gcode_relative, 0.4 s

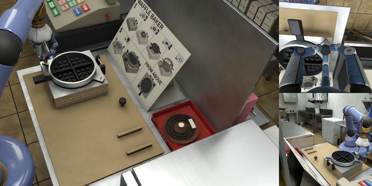R 393 368 129, 0 0 -100, 46 89 0, 23, tips 0 -20 146, 17 10 145, -17 10 146. Base. Camera 256 -578 938, 37 56 -74, 88 -46 8

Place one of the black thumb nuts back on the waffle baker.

G91 G1 X0.2 Y0.1 Z-0.2 A0.0 B-0.3 C-49.3 S8.4
